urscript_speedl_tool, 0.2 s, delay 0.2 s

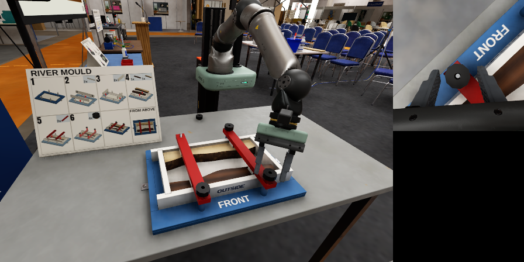R 198 340 346, -18 89 -41, -92 0 39, 52. Base. Camera 437, 1 53 85, 100 -3 0

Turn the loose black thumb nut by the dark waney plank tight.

speedl(in_tool([0.001, 0.001, -0.002, 0.86, 0.00, -1.68]), a=5)
rq_move(135)
set_base([0.000, 0.000, 0.00])
